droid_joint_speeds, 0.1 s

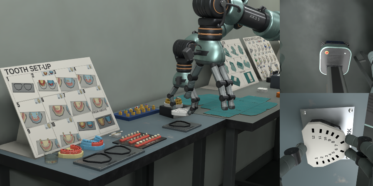R joints -35 31 109 26 -71 -101, 225 -364 891, 0 0 -100, -36 93 0, 57, tips 0 -39 145, 12 35 146, -12 36 146. L joints 31 -12 73 -11 -105 94, 573 145 1060, 0 0 -100, 0 -100 0, 126, tips 0 75 145, 12 -74 147, -12 -74 147. Torso joints 945. Base. Camera 1363 995 1293, -56 -81 -19, -83 56 2

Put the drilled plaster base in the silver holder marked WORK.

[0.08, -0.10, -0.16, -0.05, 0.05, -0.10, 0.66, 0.000, 0.000, 0.000, 0.000, 0.000, 0.000, 0.000, 0.000, 0.000, 0.01, 0.00, -0.01, 0.00, 0.00, 0.00, 0.00, 0.000, 0.000, 0.000, 0.000, 0.000, 0.000, 0.000, 0.000, 0.000, 0.000, 0.000, 0.000, 0.00]
